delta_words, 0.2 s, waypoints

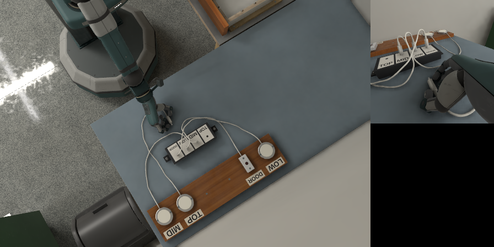R -53 1395 238, 70 71 -12, -20 2 -98, 17, tips 17 24 107, 17 70 108, 7 44 74. Camera 1394, 0 99 16, 100 0 0

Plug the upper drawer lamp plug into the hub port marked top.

R down 1 tipaway 0 close 5t501503500i500495500m500500500
